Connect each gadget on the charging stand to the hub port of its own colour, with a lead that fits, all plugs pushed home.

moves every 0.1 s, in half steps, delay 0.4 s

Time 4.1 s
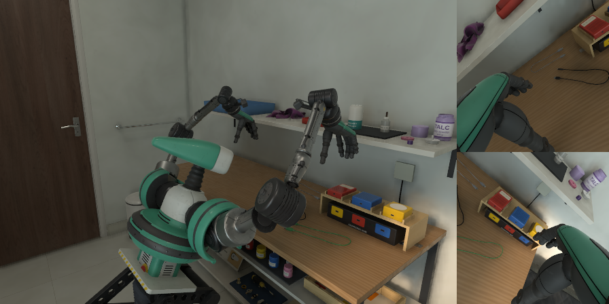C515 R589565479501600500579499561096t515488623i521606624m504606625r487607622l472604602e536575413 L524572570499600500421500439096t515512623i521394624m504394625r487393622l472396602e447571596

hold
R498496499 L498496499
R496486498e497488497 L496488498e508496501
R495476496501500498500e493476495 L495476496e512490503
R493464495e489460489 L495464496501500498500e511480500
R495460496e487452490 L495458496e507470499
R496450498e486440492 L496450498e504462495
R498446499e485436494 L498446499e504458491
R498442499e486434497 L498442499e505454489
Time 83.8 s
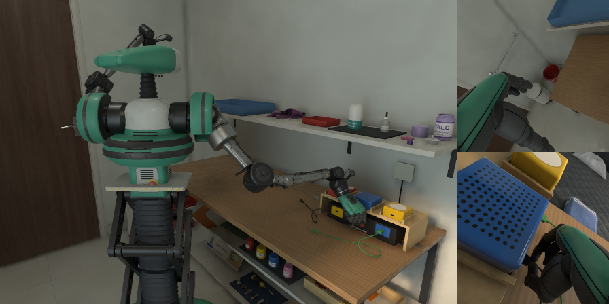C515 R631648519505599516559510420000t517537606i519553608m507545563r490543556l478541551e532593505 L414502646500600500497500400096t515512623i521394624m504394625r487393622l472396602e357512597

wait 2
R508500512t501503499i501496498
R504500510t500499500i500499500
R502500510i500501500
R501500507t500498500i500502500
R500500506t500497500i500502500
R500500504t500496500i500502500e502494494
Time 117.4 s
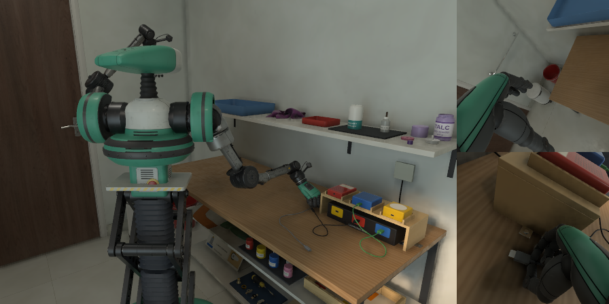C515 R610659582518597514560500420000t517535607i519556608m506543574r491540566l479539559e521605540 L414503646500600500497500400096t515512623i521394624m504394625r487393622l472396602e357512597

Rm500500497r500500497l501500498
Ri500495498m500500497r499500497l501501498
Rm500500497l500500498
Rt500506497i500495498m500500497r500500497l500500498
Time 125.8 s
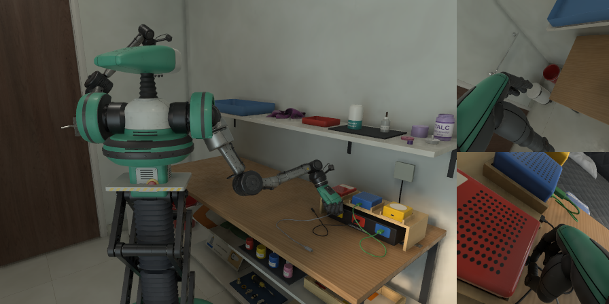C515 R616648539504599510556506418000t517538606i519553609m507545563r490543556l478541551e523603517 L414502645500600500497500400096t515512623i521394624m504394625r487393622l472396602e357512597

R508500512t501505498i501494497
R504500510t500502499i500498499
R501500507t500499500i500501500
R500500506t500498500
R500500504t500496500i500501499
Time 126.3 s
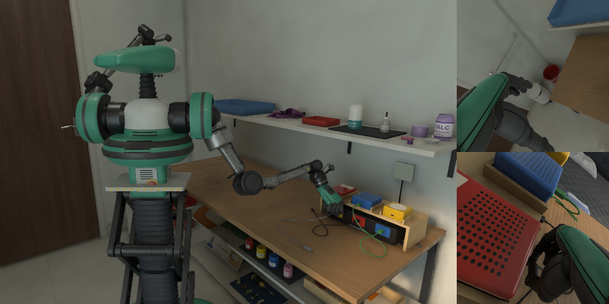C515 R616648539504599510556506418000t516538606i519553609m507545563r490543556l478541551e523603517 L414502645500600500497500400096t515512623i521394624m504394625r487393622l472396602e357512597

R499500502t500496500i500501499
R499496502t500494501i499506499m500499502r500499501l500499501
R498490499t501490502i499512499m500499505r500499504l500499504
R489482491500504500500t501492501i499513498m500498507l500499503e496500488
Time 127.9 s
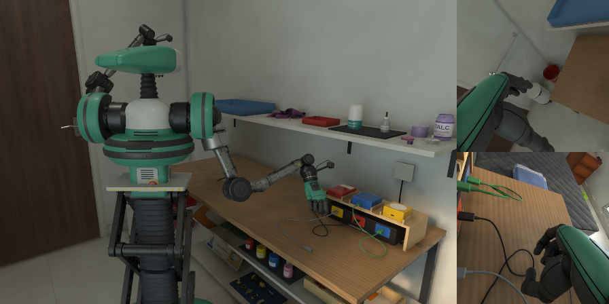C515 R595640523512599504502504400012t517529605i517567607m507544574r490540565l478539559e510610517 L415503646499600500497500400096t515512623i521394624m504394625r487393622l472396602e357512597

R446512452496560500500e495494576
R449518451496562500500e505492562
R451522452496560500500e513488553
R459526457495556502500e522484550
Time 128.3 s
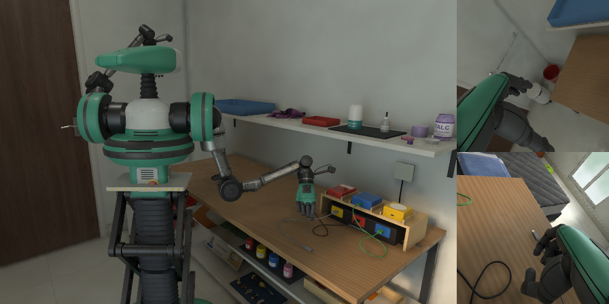C515 R584640513514599498462504407012t517528606i517566608m507544574r490540566l478539559e504612536 L415503646499600500497500400096t515512623i521394624m504394625r487393622l472396602e357512597

R469528465495548502500e528478546
R484528476497532501500e527482535
R493524486497518501500e518488520
R499514493e509496510
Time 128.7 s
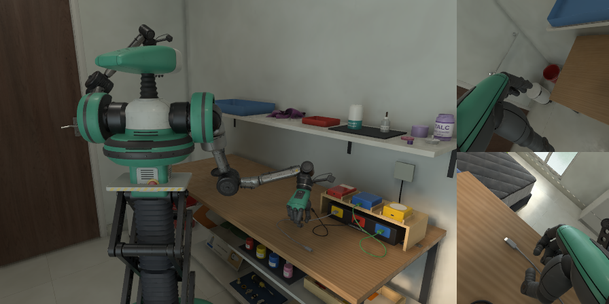C515 R574644503511599491428502430012t517528606i517567608m507544574r490540566l479539560e506610547 L414503646499600500497500400096t515512623i521394624m504394625r487393622l472396602e357512597

Re500498504
R500500500
hold
hold
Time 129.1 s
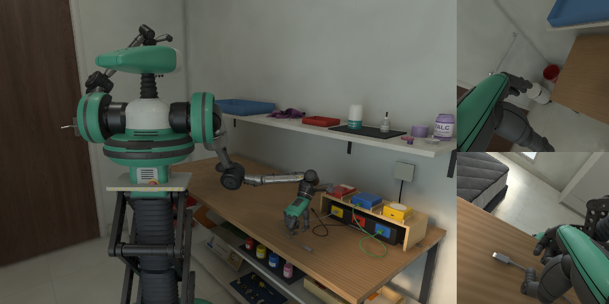C515 R570649499508599487416500446012t517528606i517567608m507544574r490540566l479539560e510608552 L415503646499600500497500400096t515512623i521394624m504394625r487393622l472396602e357512597

R502508494
R507516488501502498500e513494505
R511524483e522488509
R514526482e527484513
R514528482500502500500e527484509
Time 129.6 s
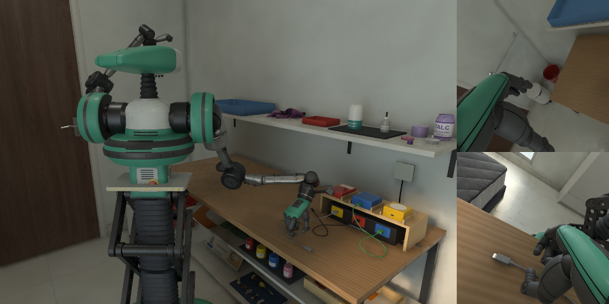C515 R570649499508599486416499446012t517528606i517567608m507544574r490540566l479539560e510608552 L415503646499600500497500400096t515512623i521394624m504394625r487393622l472396602e357512597

R511528483e523490501
R507526488
R503522493
hold
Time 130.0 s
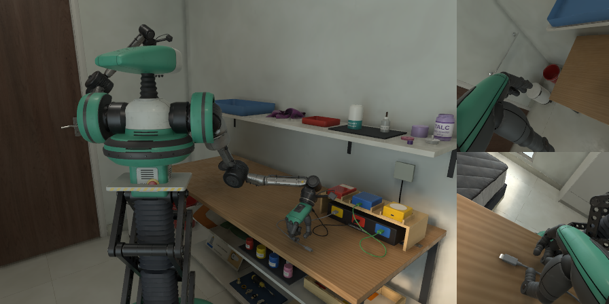C515 R573655495508599487415500447012t517528606i517567608m507544574r490540566l479539560e515605554 L415503646499600500497500400096t515512623i521394624m504394625r487393622l472396602e357512597

hold
R500500500
hold
hold
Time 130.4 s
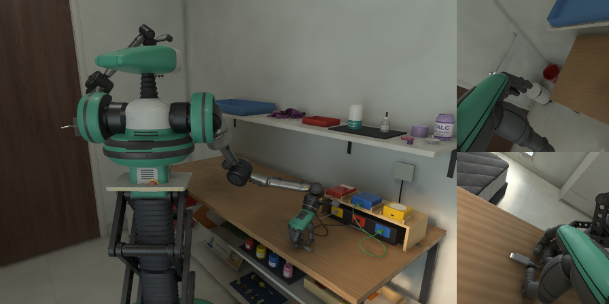C515 R574660493508599487415500448012t517528606i517567608m507544574r490540566l479539560e516604553 L415503646499600500497500400096t515512623i521394624m504394625r487393622l472396602e357512597

hold
R500502500
hold
R500504500
Ri500499500
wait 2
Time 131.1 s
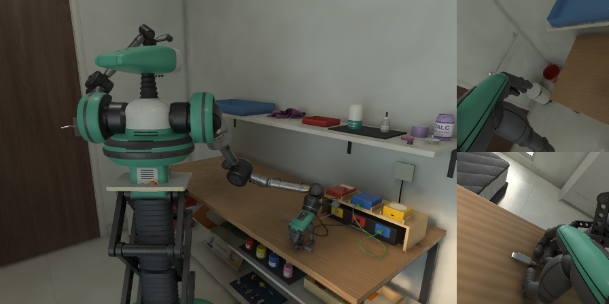C515 R574660493508599487415500448012t517528606i517566608m507544574r490540566l479539560e516604552 L415503646499600500497500400096t515512623i521394624m504394625r487393622l472396602e357512597

hold
R499504502
R499502502499500502500t500505500i500495500
hold
Ri501495500
Ri501495500
hold
Rt500502500i500496500
Rt500503500i500496500
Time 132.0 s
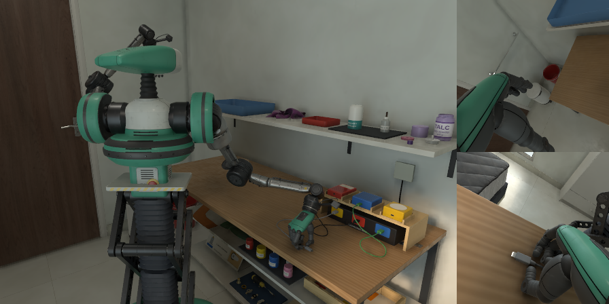C515 R574660494508599486415500448006t518532606i518562607m507544574r490540566l479539560e516604552 L414503646499600500497500400096t515512623i521394624m504394625r487393622l472396602e357512597

Rt500503501i500496501
Rt500503500i501496500
R500504500t500499500i500500499
R500504500t500502498i500498498m500500499r500500499l500500499
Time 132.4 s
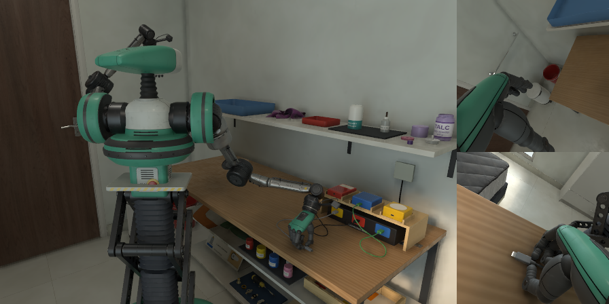C515 R574660494508599486415500448001t518534606i519557607m507544574r490540566l479539560e516604552 L414503646499600500497500400096t515512623i521394624m504394625r487393622l472396602e357512597

Rt501505497i501496497m500500497r500500497l501500497
Ri501495498
Rt500506498i501494498m500500497r500500497l501501497
Rm500500497r500500497l501500497
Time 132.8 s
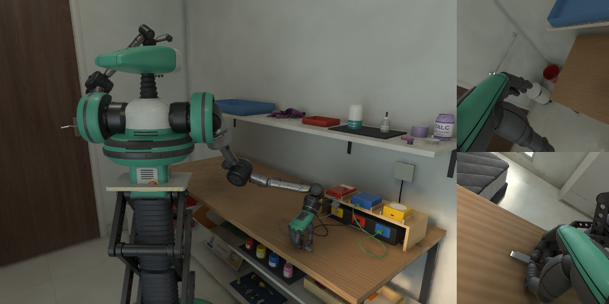C515 R574660494508599486415499448000t518535606i519555607m507544574r490540566l479539560e516604552 L414503646500600500497500400096t515512623i521394624m504394625r487393622l472396602e357512597

Rt500504499i500496499m500500497r500500497l500500498
R500500500t500505498m500500497r500500497l500500498
Rt500506498i501495498m500500497r500500497l500500498
R500500500t500507497i501494497m500500497l500501498
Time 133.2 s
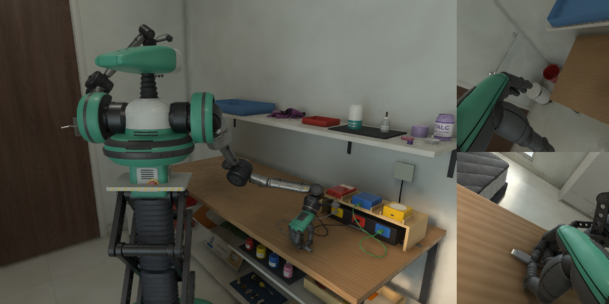C515 R574660494508599486415499448000t518537605i519552607m507544571r490540562l479540556e516604552 L414503646499600500497500400096t515512623i521394624m504394625r487393622l472396602e357512597

R500496500m500500497r500501498l500501498
R500492500t501507497m500500497
R501484498t501505498i501495498l500501499
R505472498500496500500t500503499i500497499m500501499r499502499
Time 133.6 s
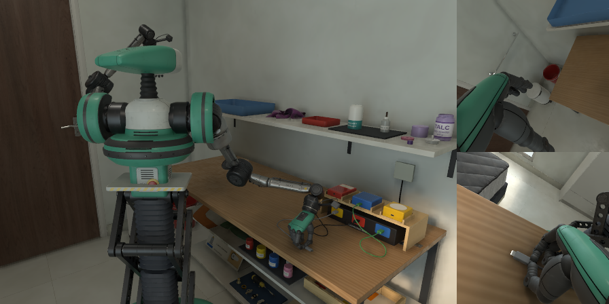C515 R574660494508599486415499448000t518537605i519552607m507544567r490540559l479540553e516604552 L414503646499600500497500400096t515512623i521394624m504394625r487393622l472396602e357512597

R510460498500488500500m500501501r499502500
R522446494500474500500i501497498m500500501l500500501
R535436489500462500500t501504498m500500501r500500501
R550430484498452499500
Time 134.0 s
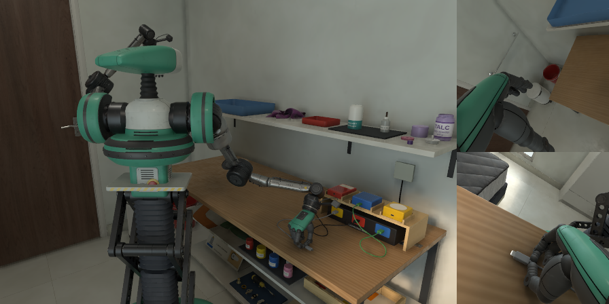C515 R574658493508599487415499448000t518537606i519552608m507544564r490541557l478541552e516604553 L415503646499600500497500400096t515512623i521394624m504394625r487393622l472396602e357512597

R557432482498448499500
R563440483500446500500
R566446482500446500500
R570454483500444500500
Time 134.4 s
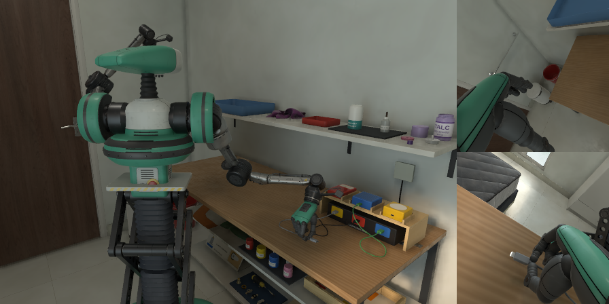C515 R579647492510599489427500432000t518537606i520552608m507545564r490542558l478541552e516605552 L414503646499600500497500400096t515512623i521394624m504394625r487393622l472396602e357512597

R571460484498444499500t500505498i500496498
R574468483498442499500i500495497r500500499
R574474483501442498500t501506497m500500499r500501499l501500499
R576482484501442498500t501507497i501494497
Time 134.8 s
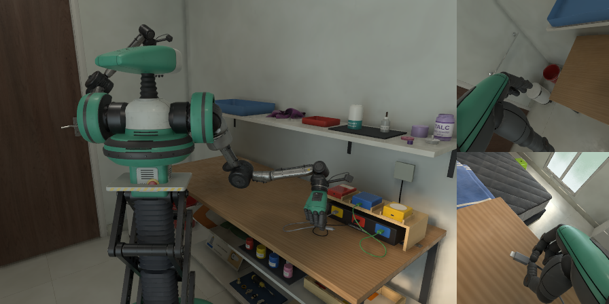C515 R592635488514599493456500410000t518537606i520552608m507545565r490542558l478541552e519605547 L415503646499600500497500400096t515512623i521394624m504394625r487393622l472396602e357512597

R578490485500442500500t501508496i502493496m500500499r500501499
R579498487500442500500l500501499
R580504490501444498500t501508496i501492495m500500499
R573510496501450498500e523486455
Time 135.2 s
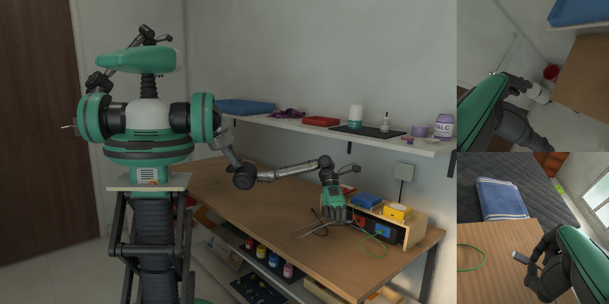C515 R607629485515599499495500400000t518537606i519552608m507545564r490543557l478541552e524604540 L415503646499600500497500400096t515512623i521394624m504394625r487393622l472396602e357512597

R565512501501456498500
R547512506501470498500
R531510509501484498500
R515508506
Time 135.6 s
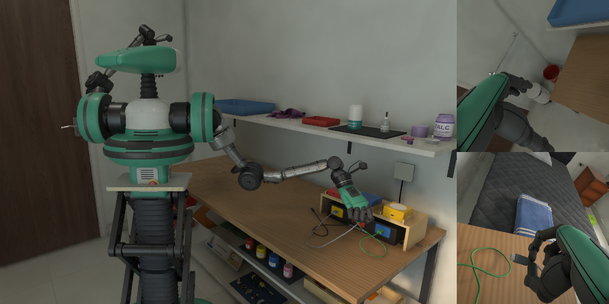C515 R623629483514599505534500406000t517537607i524551608m507545563r490543556l478542551e529601531 L415503646500600500497500400096t515512623i521394624m504394625r487393622l472396602e357512597

Rt501506497i496496497r500500499
R500500500t501504498i496497498
Rm500500501r500499501l500499501
Rm500500502
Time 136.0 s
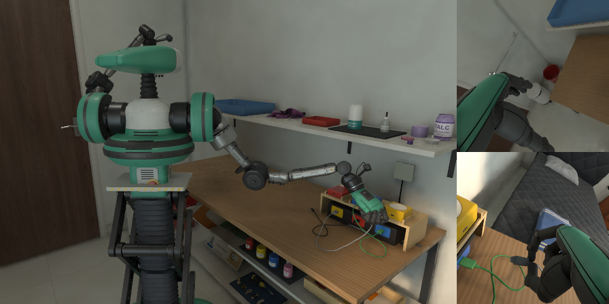C515 R632631484513599508551500414000t517537607i524551608m507545563r490543556l478542551e532598528 L415503646499600500497500400096t515512623i521394624m504394625r487393622l472396602e357512597

Rr500499502l501499502
hold
R507500503499498502500m500500501
R518500508499494508500i501497498m500499502r500500501l500500501
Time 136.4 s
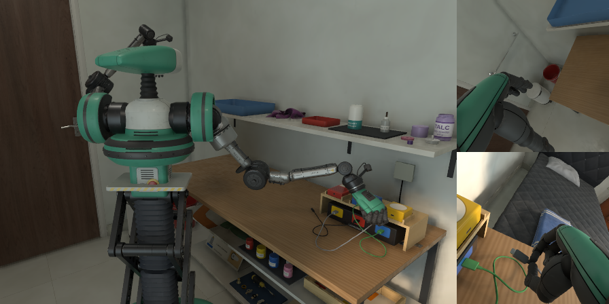C515 R632631485514599508551500414000t517537607i519552608m507545564r490542557l478541552e532598528 L415503646499600500497500400096t515512623i521394624m504394625r487393622l472396602e357512597

R531498513498492516500t501503498
R544498520498490521500t501503499m499500502r500500501
R547498524498488521500r500500501l500499501
R545498523498490516500m500500501
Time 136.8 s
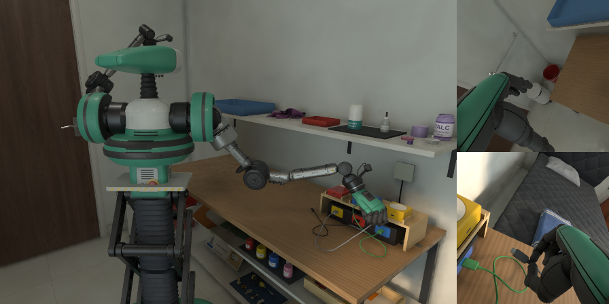C515 R633631485513599508551500414000t517537607i519552608m507545565r490542558l479541553e534597527 L414503646499600500497500400096t515512623i521394624m504394625r487393622l472396602e357512597

R535498519497492512500t501504498
R524498514i500496498m500500499l501501500
R513498510t501505498r500500499l501501499
R508500506500500500500t500503498i500497498
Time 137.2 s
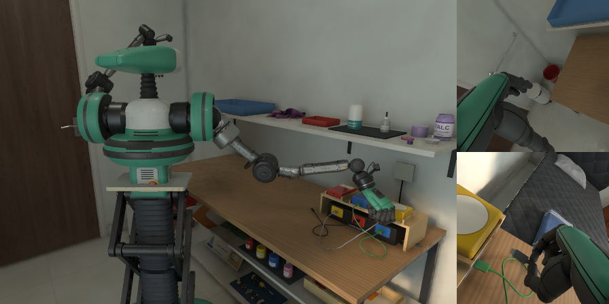C515 R641631489498600507557507418000t517537607i520552608m506544567r490542560l478540554e545585524 L415503646499600500497500400096t515512623i521394624m504394625r487393622l472396602e357512597

hold
Rm500500501r500500501l500500501
R500500500
hold
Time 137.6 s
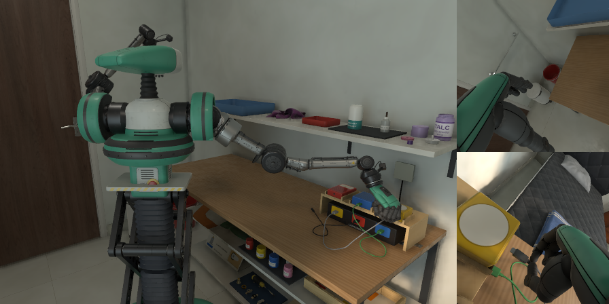C515 R645631492494600506559508420000t517537607i519552608m506544567r490542559l479541554e549579524 L415503646499600500497500400096t515512623i521394624m504394625r487393622l472396602e357512597

hold
hold
hold
R502498501
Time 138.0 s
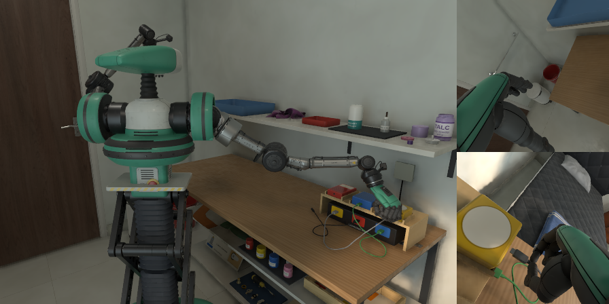C515 R646631492494600506559508420000t517537606i519552608m506544567r490542560l479541554e549578524 L415503646499600500497500400096t515512623i521394624m504394625r487393622l472396602e357512597

R504496502
R504496502
R504496502
R504498502
R504498502
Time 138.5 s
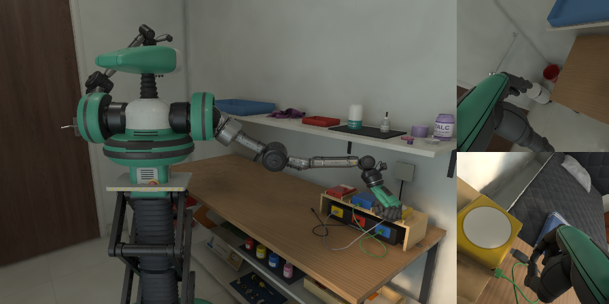C515 R646631492494600506559508420000t517537606i519552608m506544567r490542560l478541554e549578524 L415503646499600500497500400096t515512623i521394624m504394625r487393622l472396602e357512597

R503500503
hold
R503498503
hold
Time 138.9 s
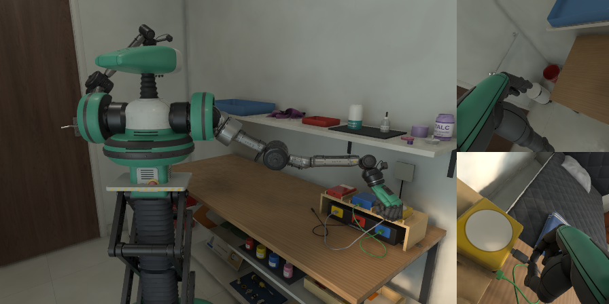C515 R647631493494600506559508420000t517537606i519552608m506544567r490542560l478541554e550577523 L415503646499600500497500400096t515512623i521394624m504394625r487393622l472396602e357512597

R504498502
hold
R503498503
hold
